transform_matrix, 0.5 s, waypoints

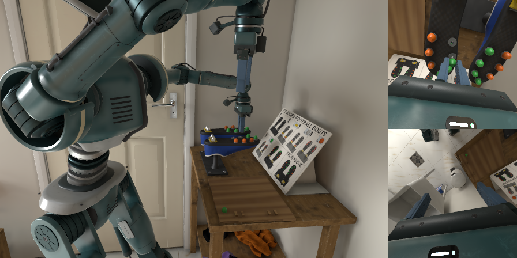R 413 52 487, 0 0 -100, 0 100 0, 110. L 370 575 197, 1 0 -100, -39 92 0, 17. Base. Camera 475 -613 583, -26 91 -32, 96 28 2
right matrix: -1.000 0.000 0.000 0.413 0.000 1.000 0.000 0.052 0.000 0.000 -1.000 0.487; gripper: 0.110
left matrix: -0.922 -0.387 0.008 0.370 -0.387 0.922 0.002 0.575 -0.008 -0.002 -1.000 0.197; gripper: 0.017
base: 0.000 0.000 0.000

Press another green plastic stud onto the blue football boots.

left matrix: -0.922 -0.387 0.008 0.369 -0.387 0.922 0.001 0.576 -0.008 -0.002 -1.000 0.171; gripper: 0.000
